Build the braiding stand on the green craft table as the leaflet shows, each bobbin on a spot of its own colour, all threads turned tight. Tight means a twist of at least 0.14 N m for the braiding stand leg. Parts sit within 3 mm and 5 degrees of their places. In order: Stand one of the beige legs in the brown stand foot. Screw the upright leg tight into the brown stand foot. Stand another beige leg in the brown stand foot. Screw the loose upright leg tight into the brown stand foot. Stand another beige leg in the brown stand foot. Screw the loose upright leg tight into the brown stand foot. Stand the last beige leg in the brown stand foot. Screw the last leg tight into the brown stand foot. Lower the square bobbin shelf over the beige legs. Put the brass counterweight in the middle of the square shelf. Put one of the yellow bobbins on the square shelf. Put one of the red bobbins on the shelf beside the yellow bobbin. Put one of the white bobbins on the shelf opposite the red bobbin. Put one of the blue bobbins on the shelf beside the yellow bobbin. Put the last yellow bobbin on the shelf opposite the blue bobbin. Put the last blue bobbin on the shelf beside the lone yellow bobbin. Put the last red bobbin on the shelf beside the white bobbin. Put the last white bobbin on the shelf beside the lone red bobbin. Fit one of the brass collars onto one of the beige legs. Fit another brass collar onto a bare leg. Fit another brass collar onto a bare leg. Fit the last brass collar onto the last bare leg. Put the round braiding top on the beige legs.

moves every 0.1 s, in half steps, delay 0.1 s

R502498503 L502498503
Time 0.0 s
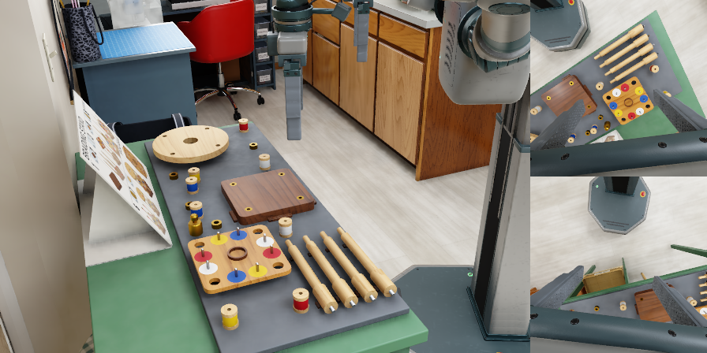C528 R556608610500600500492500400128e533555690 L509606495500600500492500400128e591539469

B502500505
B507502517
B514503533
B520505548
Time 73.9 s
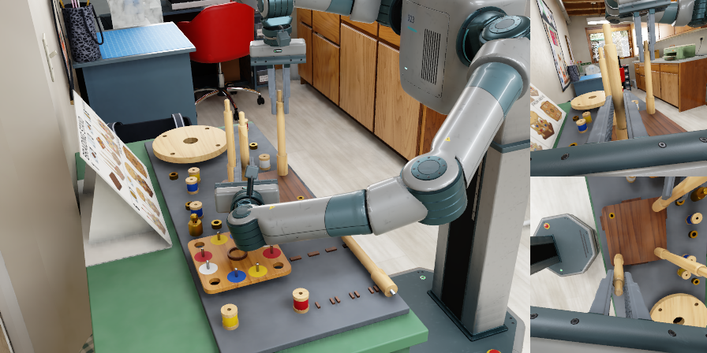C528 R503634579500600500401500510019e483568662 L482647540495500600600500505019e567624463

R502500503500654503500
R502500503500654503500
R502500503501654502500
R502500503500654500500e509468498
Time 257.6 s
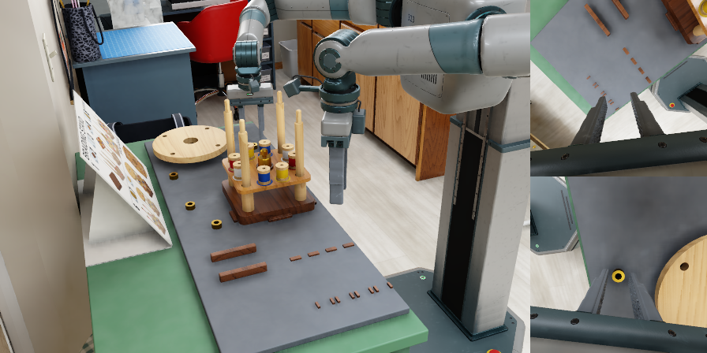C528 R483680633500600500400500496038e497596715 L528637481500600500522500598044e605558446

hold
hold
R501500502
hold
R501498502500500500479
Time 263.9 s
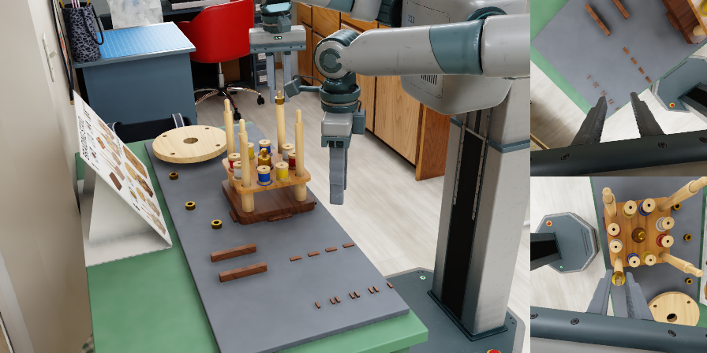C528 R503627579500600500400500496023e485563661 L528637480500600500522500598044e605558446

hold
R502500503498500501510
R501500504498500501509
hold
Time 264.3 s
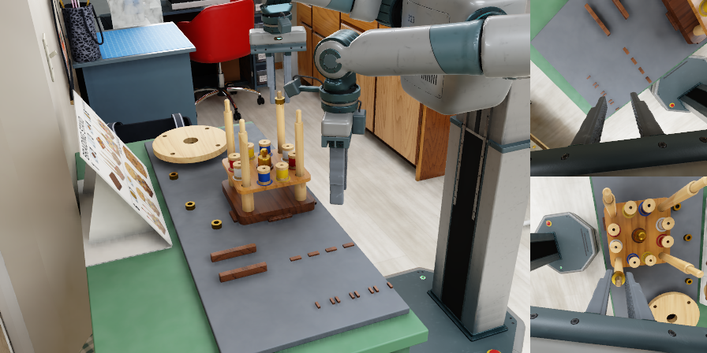C528 R503627579500600500400500496033e485563661 L528637480500600500522500598044e605558446

hold
R502494503
R500476503
R495452504e507472502
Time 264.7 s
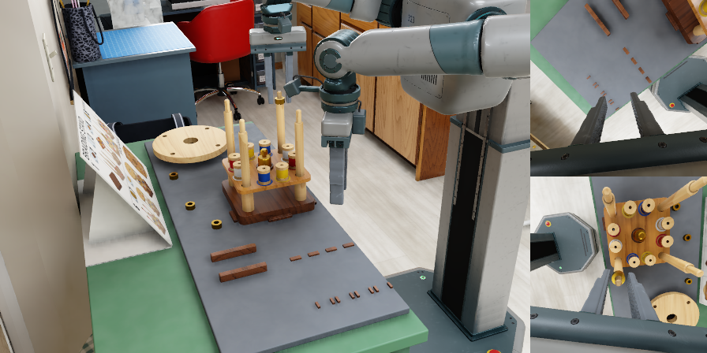C528 R503627579499600500400499496032e485563662 L528637480500600500522500598044e605558446

R472428507e510462510
R446416512
R414432520
R389458524500502500503
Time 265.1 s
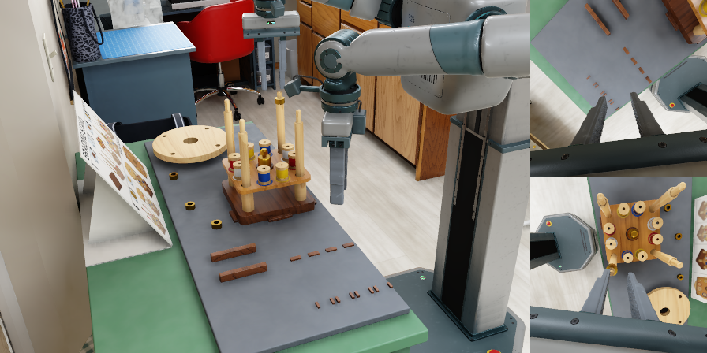C528 R498616580499600500400499496032e486558663 L528637480500600500522500598044e605558446

R376498526
R376532526
R385564525500500500500
R393584523
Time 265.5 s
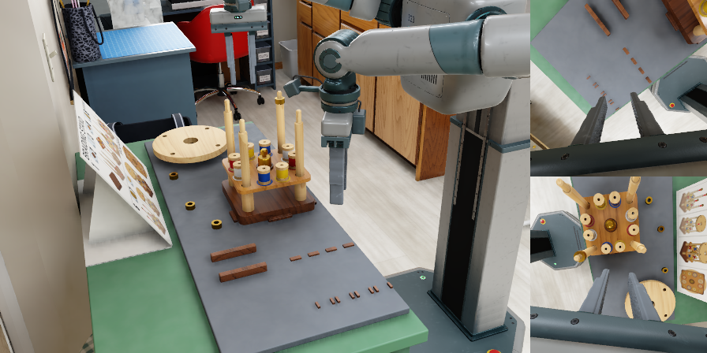C528 R479616583500600500400500497035e486560667 L528637480500600500522500598044e605558446

R399596521
R404602520
R406606520e489558496
R408606519e490560490
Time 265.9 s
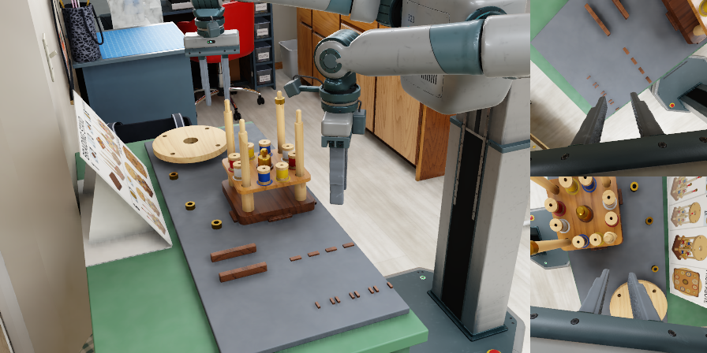C528 R463631586501600500400501496035e483570669 L528637480500600500522500598044e605558446

R408606519e493558491
R410606518500500503503
R410606518
R410606518
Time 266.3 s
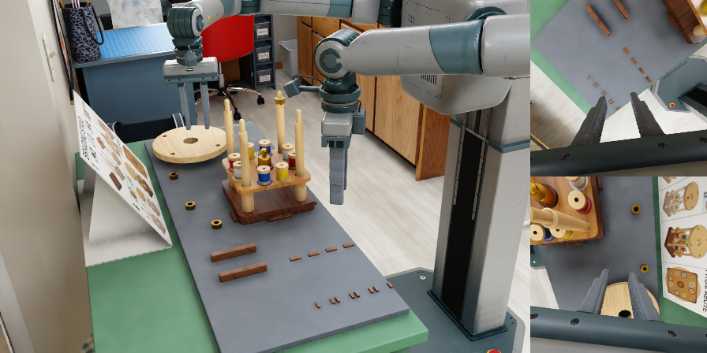C528 R448648589501600500400501496038e482579668 L528637480500600500522500598044e605558446

R412606518
R417602517
R434588514
R453572511
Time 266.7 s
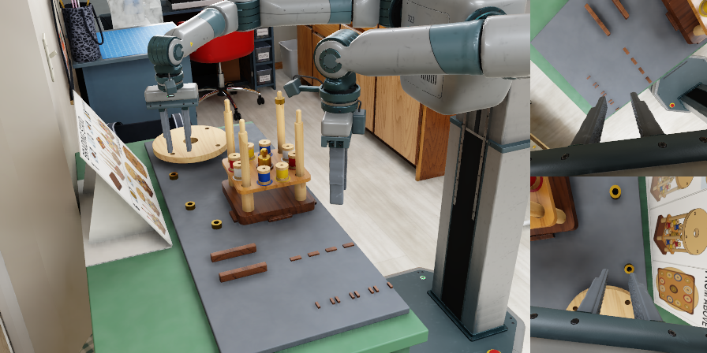C528 R434665591501600500400501496038e481589663 L528637480500600500522500598044e605558446

R475546507
hold
R497508502
hold
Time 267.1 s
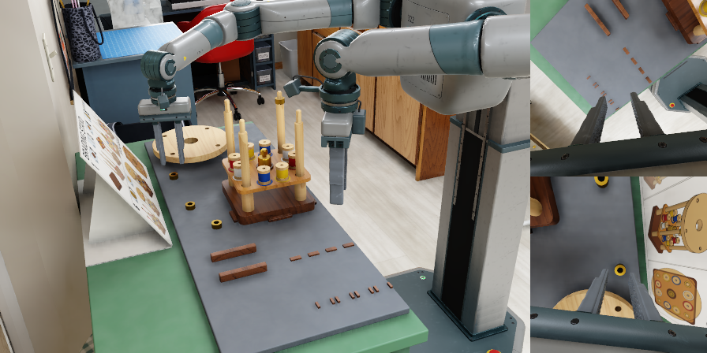C528 R430672592500600500400500496038e481594660 L528637480500600500522500598044e605558446

hold
hold
R500514500
R499530498
R499540498
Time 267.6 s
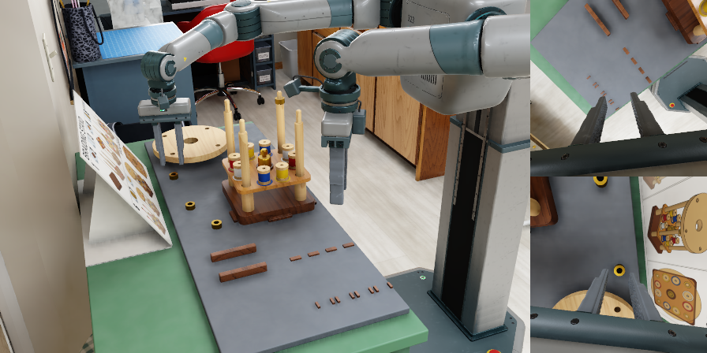C528 R429673592500600500400500496038e481595660 L528637480500600500522500598044e605558446

R500542500
R501540502
R501536502
R501524502
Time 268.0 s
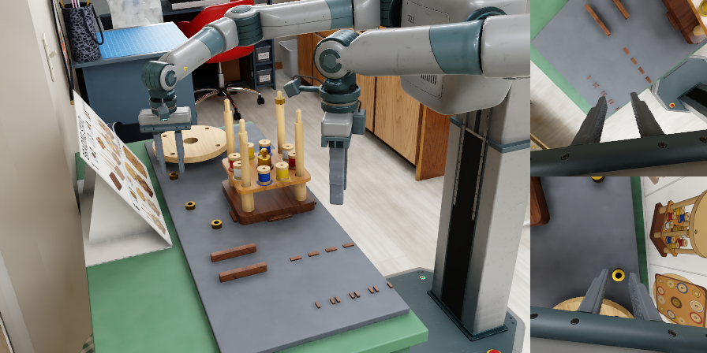C528 R429679591500600500400500496038e482598658 L528637480500600500522500598044e605558446

hold
hold
hold
R502498503500500500479
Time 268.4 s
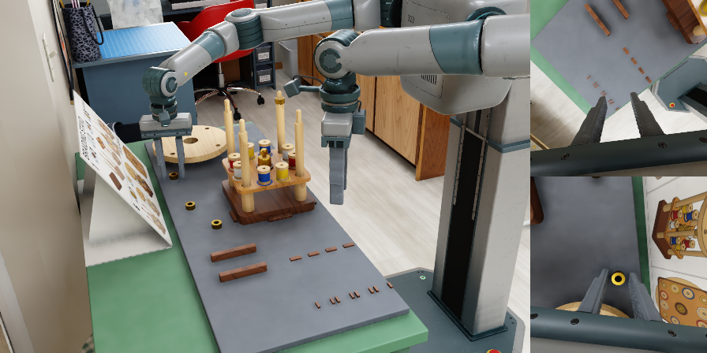C528 R429683591500600500400500496038e482600658 L528637480500600500522500598044e605558446

hold
hold
hold
hold
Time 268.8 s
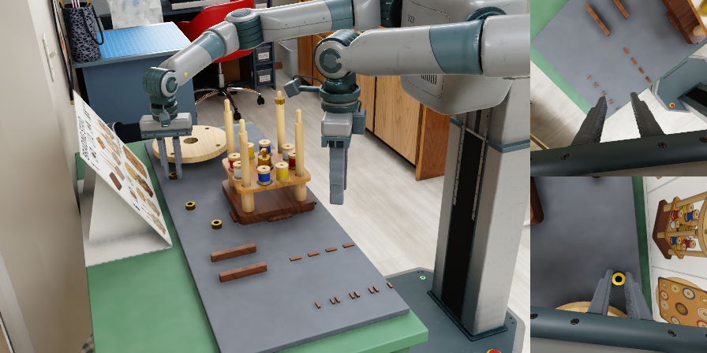C528 R429683591500600500400500496022e482600658 L528637480500600500522500598044e605558446

hold
R506474501500498500500
R512448499
R525412490
R539388485499500498500
R551372478
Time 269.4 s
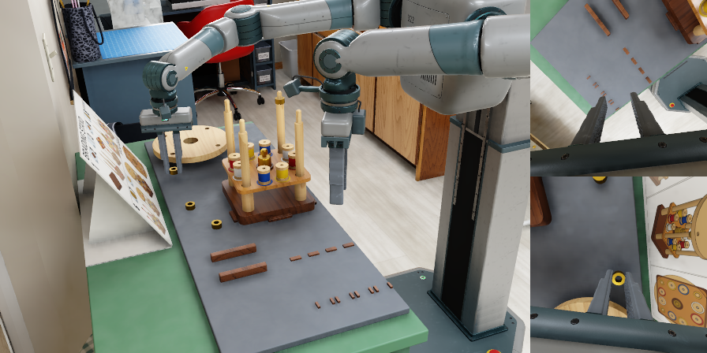C528 R430677591500600500400500496022e481597659 L528637480500600500522500598044e605558446

R559366474
R563364473
R566364471
R566364471
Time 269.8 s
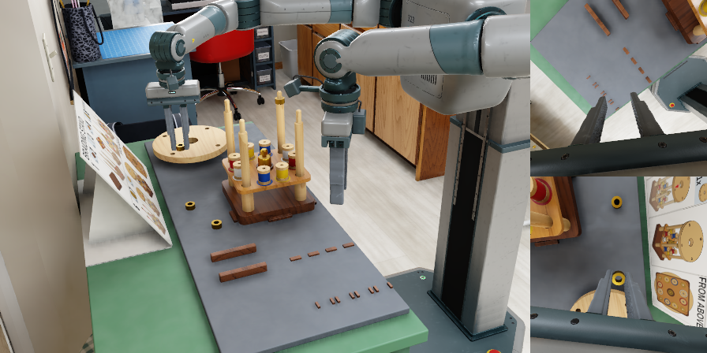C528 R438657586500600499400500496022e481586661 L528637480500600500522500598044e605558446

R566364471
R566364471
R569366471e512422473
R575372466
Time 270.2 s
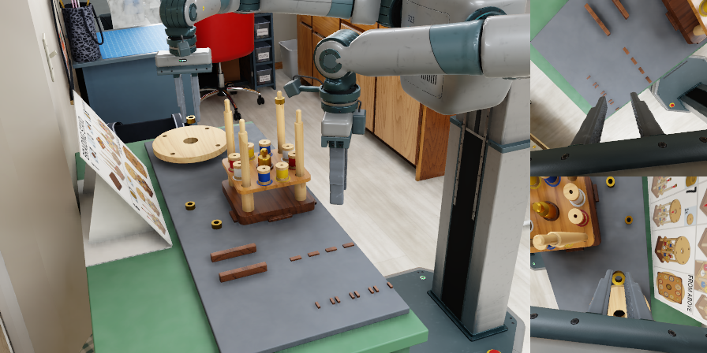C528 R448635581500600499400500496022e482574660 L528637480500600500522500598044e605558446

R583382463
R593414457
R598448456
R583492463
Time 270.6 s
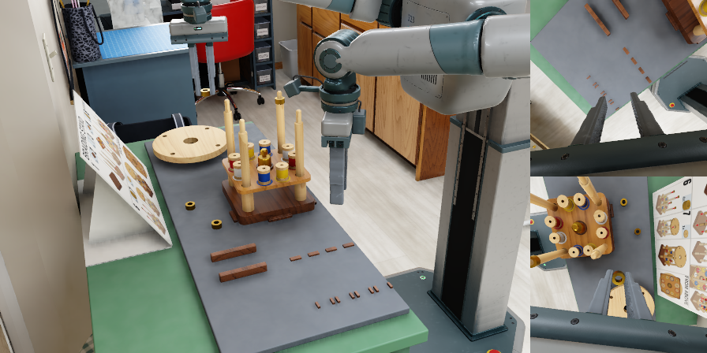C528 R459618576500600499400500496022e485563656 L528637480500600500522500598044e605558446

R559518474
R534524488
hold
hold
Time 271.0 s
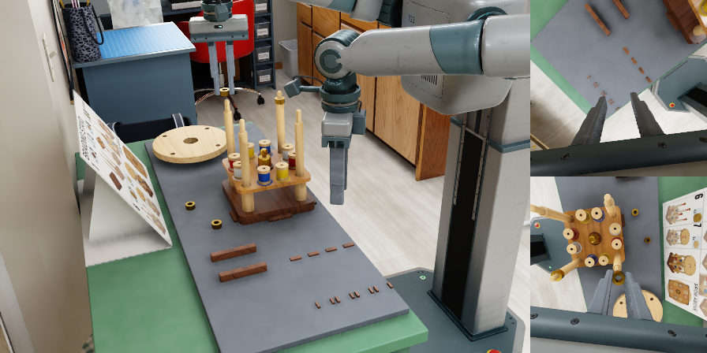C528 R471617570500600500400500496022e485562653 L528637480500600500522500598044e605558446

hold
hold
hold
R501500502
R500504500
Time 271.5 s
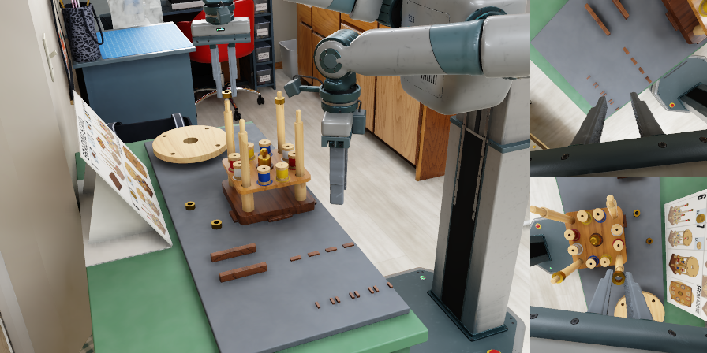C528 R472618569500600500400500496022e485563653 L528637480500600500522500598044e605558446

R499506498
R499510498
R500510500
R501512502
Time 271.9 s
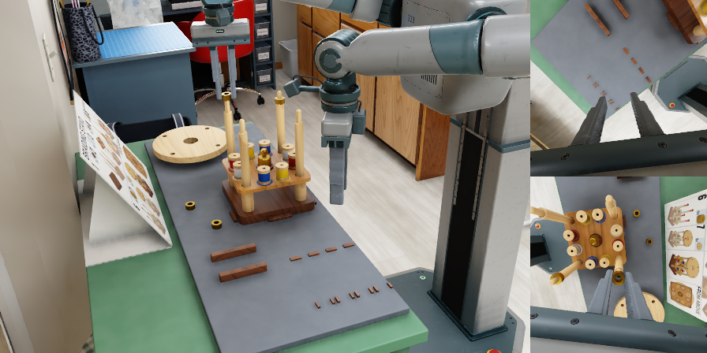C528 R472619569501600500400501496022e485563653 L528637480500600500522500598044e605558446

R501512502
R502512503
R502512503
R502512503
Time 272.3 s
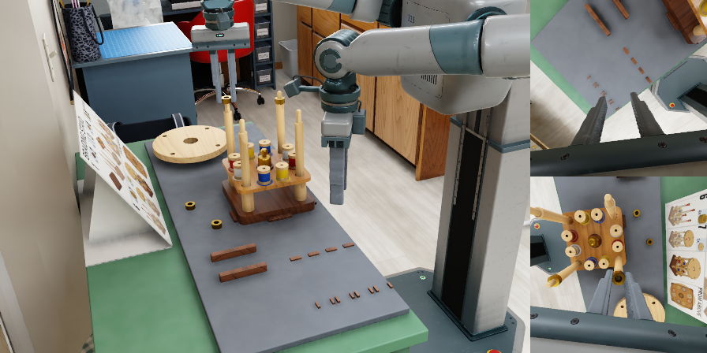C528 R472621569500600500400500496022e484564653 L528637480500600500522500598044e605558446

R502512503
R502512503
R502512503
R501512502
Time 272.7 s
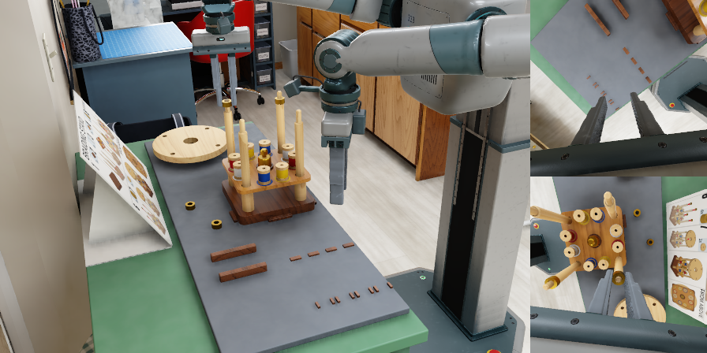C528 R472623569500600500400500496022e484566653 L528637480500600500522500598044e605558446

R501512502
R501512502
R502512503
hold
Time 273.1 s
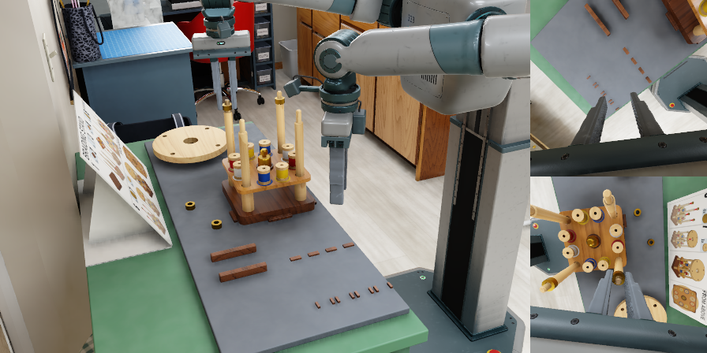C528 R472626569501600500400501496022e484567653 L528637480500600500522500598044e605558446

hold
R500500503
hold
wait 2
R502500503500500500510
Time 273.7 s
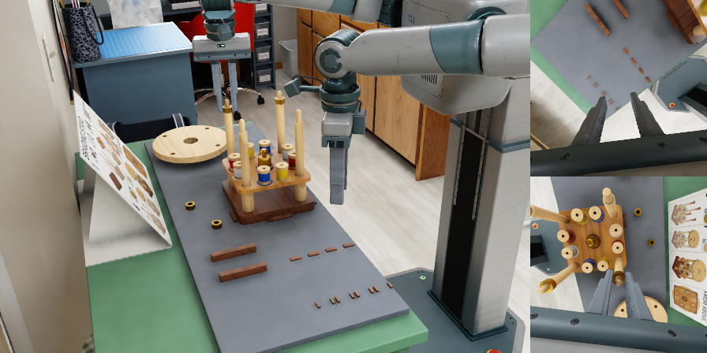C528 R472627569501600500400501496022e484568653 L528637480500600500522500598044e605558446

hold
hold
hold
R501484502
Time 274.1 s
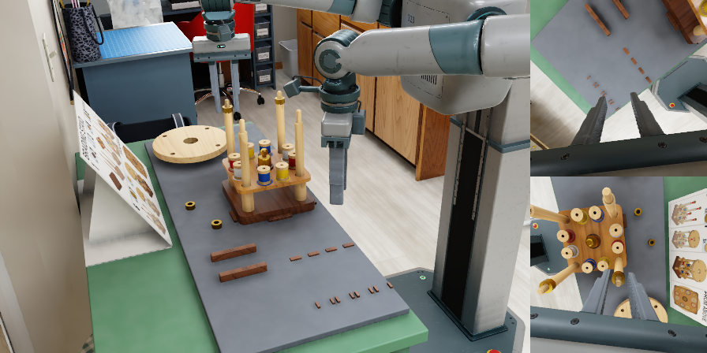C528 R472627569501600500400501496032e484568653 L528637480500600500522500598044e605558446

R498462501
R485438491
R465420479
R447448465500500500503
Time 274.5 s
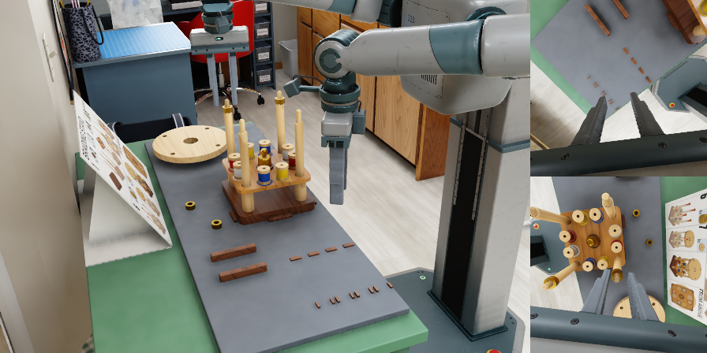C528 R470621568501600500400501496032e484565652 L528637480500600500522500598044e605558446

R437506458
R438570460
R443612466500500503500
R449630471
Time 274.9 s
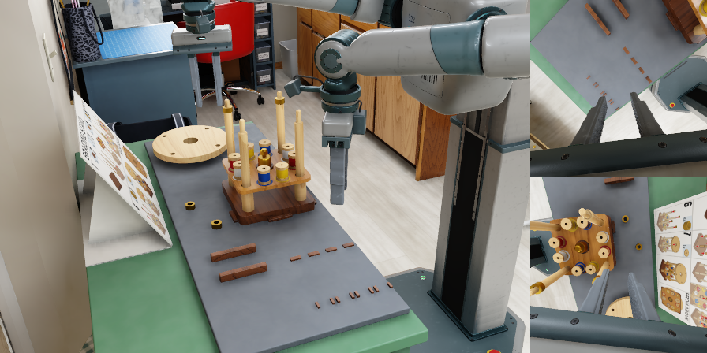C528 R461622561501600500400501496035e485565643 L528637480500600500522500598044e605558446

R456636473
R457638475
R458638472500500503503
R459638474
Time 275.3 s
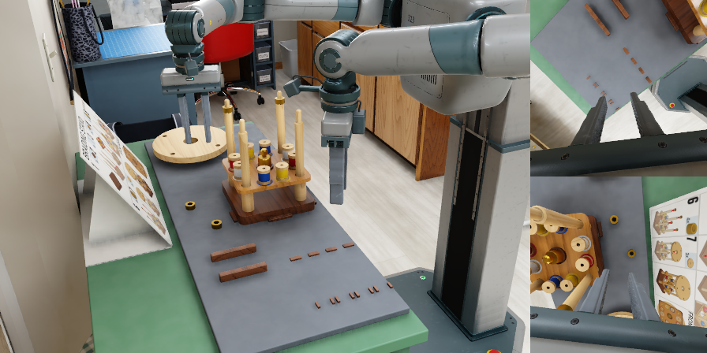C528 R453644557501600500400501496036e484577637 L528637480500600500522500598044e605558446

R460636475
R465624479
R473604485
R484574492
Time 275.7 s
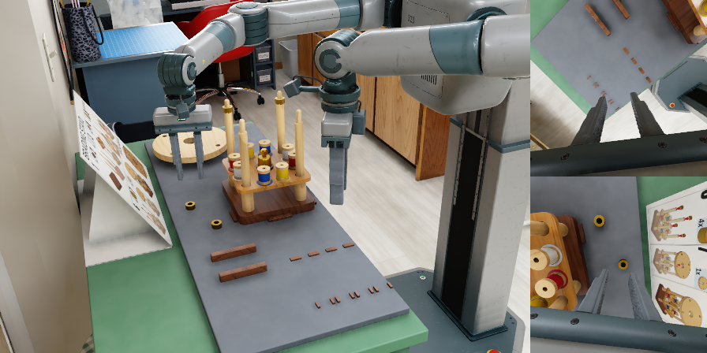C528 R447665552500600500400500496038e486590629 L528637480500600500522500598044e605558446

hold
R498518501
hold
hold
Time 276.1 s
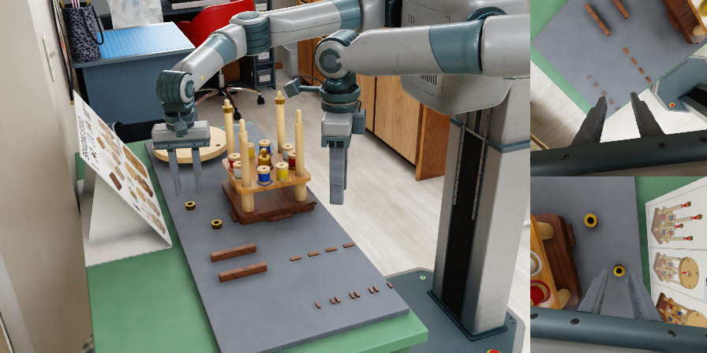C528 R445672551500600500400500496038e487595626 L528637480500600500522500598044e605558446

R501498502
hold
R501506502
R501520502
R501534502
R501540502
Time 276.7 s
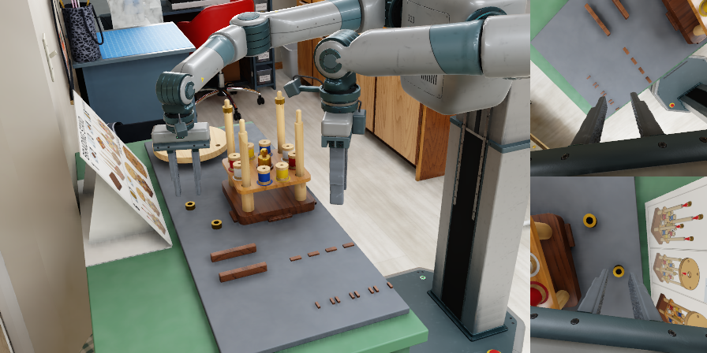C528 R445674551500600500400500496038e487596626 L528637480500600500522500598044e605558446

R501540502
R502536503
R502528503
R502518503
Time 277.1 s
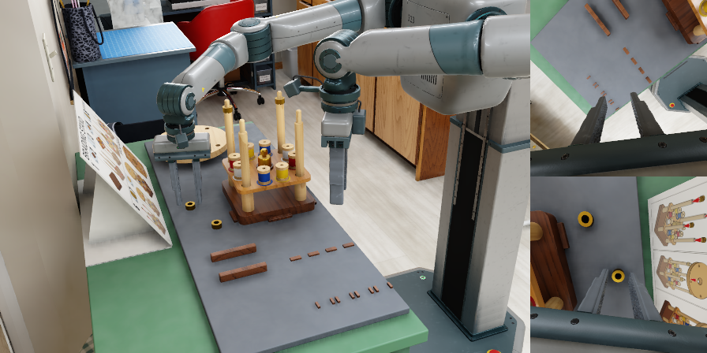C528 R445680551500600500400500496038e488600625 L528637480500600500522500598044e605558446

hold
hold
hold
R502498503500500500479
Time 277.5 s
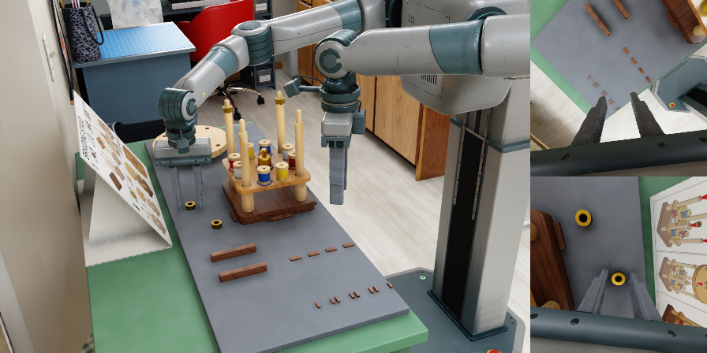C528 R445683551500600500400500496038e488601624 L528637480500600500522500598044e605558446

hold
hold
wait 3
R504476502499500498500
R508450501
